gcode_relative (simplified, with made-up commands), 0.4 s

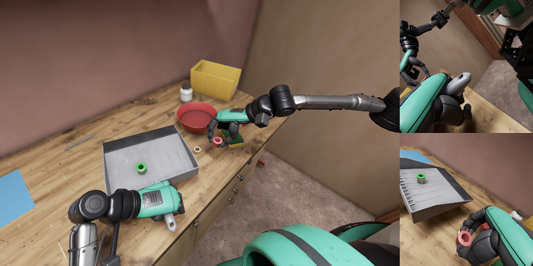R 450 156 121, -7 24 -97, 71 70 12, 21, tips 16 28 124, 24 64 125, 6 64 125, -10 41 57, -22 41 51. L 281 316 49, 11 -29 -95, -10 95 -30, 0, tips 14 -43 119, 21 -42 64, 5 -40 64, -9 -32 64, -18 -30 61. Camera 91 331 539, 68 -22 -70, -24 -97 6

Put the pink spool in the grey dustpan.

T1 G91 G1 X-9.6 Y72.6 Z43.4 A0.3 B-2.1 C1.5 S6.8
T1 M100 (ring) -0.3 1.3 -1.0
T2 G91 G1 X0.0 Y0.1 Z0.0
